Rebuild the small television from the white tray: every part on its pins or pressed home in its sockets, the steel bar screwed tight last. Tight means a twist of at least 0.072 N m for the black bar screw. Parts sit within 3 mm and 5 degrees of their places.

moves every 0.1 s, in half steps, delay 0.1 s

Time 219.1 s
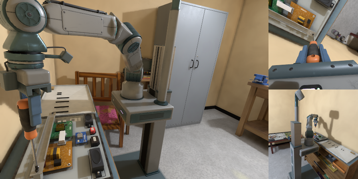C517 R440551334499600497588500453031e490497408

R494498502500388500500e482496506
R494498500498386500500
R494498500498384500500
R494498498500384500500
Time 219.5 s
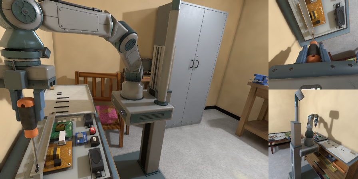C517 R439551334501600497594500533031e486496410

R494500496500384500500e476514497
R498500494500384498500
R498500496500384498500
R496498496500386500500
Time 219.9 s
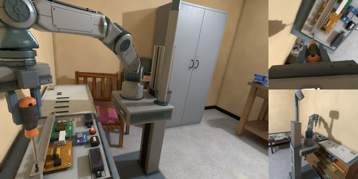C517 R438551333503600500537499593031e480499409

R500498494498386500500
R502500494498384498500
R502502496500384498500
R502506496500392500500
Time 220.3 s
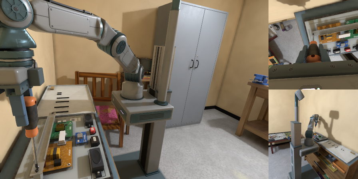C517 R438551332503600502455499589031e476503408

R504510498500432500500e508502496
R502514500500474500500
R500512502
hold
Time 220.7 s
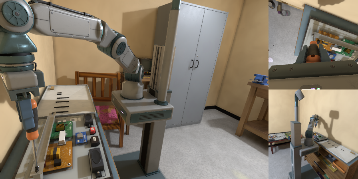C517 R439553331502600503430499572031e477503408

hold
hold
R498508502502548500500
R496510504502596500500
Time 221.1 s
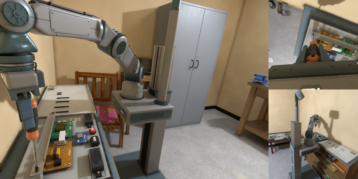C517 R439553331502600502432499574031e477503408

R496510506502618500500
R498510506502618500500
R500510506502618502500
R502510506502620502500e528486499
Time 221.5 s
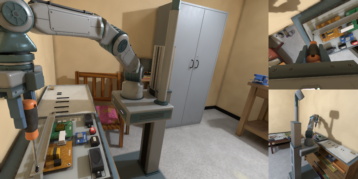C517 R438553332503600500508500600031e479500409

R502510506502620500500e530492497
R502510506502620500500e528494495
R504510504502620500500e528496495
R506510502502620500500e528498493
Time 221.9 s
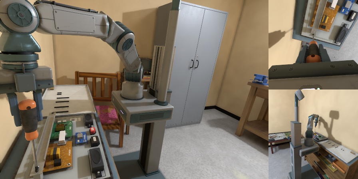C517 R439553334502600497587500550031e486497409

R506510502502620500500e526500491
R506510500502620500500e524504491
R506510500502618500500e522510489
R506510498502618498500e520514487
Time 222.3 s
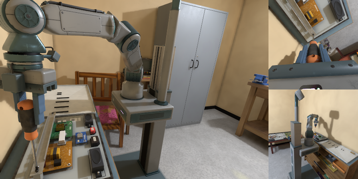C517 R440553334499600497594500467031e491497408

R504510498502620498500e516518486
R506510496502620500500e514520486
R504510494502620500500e508524486
R502510494502620500500e502528486
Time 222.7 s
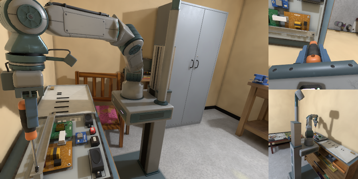C517 R441553333496600498537500407031e494500406

R500510494500620500500e500526486
R500510494500620500500
R498506494502620500500
R498502494502608500500
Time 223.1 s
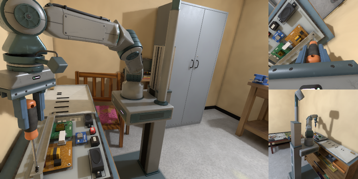C517 R441553332497600501454500411031e492505403

R498496498500552500500
R502490502500488500500
R502488504500434500500
R502494506500402500500e516482506
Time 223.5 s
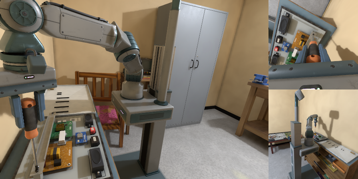C517 R441552332497600502452500412031e490505404

R502498506498390500500
R502498506498388500500
R498498506500388500500
R496498506500388500500e496484508
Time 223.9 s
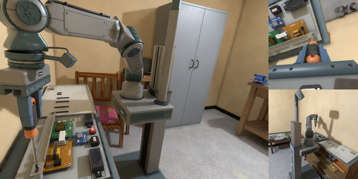C517 R441552333497600499521499402031e493501405

R496500504500388498500
R496500504500388500500
R494498504500386500500
R496498502500386500500e484494506
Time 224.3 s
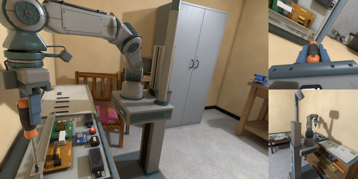C517 R440552334498600497586500449031e491498407

R494500502500388500500
R496500500500388498500
R494498498500388498500
R494498498498388500500
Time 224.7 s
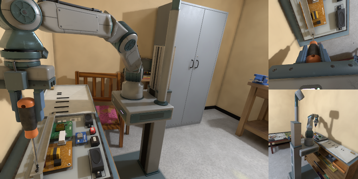C517 R439551334501600498596499528031e487497409

R496500498498388500500e482508496
R498498496500386500500
R498500494500386500500
R498500494500388498500
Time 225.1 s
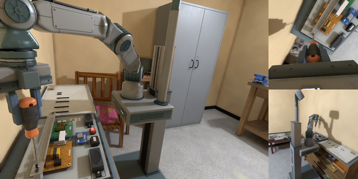C517 R438552333503600500534499594031e481500409

R500498496500388498500
R500500496500388500500
R502502496498388500500
R502504496498396498500
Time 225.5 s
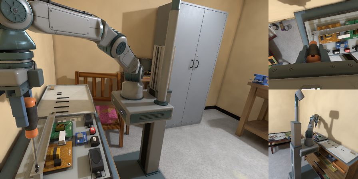C517 R438552332502600502455499589031e477503408

R502510498500434498500
R502516500500474500500
R502512502
hold
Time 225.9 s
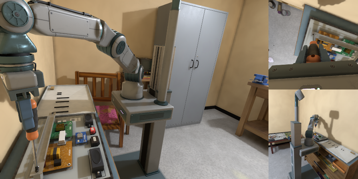C517 R439553331502600502430500572031e477502409

hold
R498508502502548500500e508504494
R496510504502596500500e514500496
R498510506502618500500
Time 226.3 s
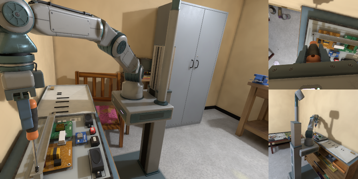C517 R438553332503600501457500590031e478502408

R498510506502620500500
R500510506502620500500
R502510506502620500500
R502510504502620500500e526494495
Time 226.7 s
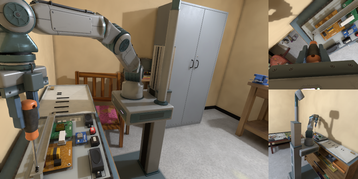C517 R438553333503600499530500595031e481499409

R504510504504618500500e528500493
R504510504502618500500e528498491
R506510504502620500500
R506510502502620500500
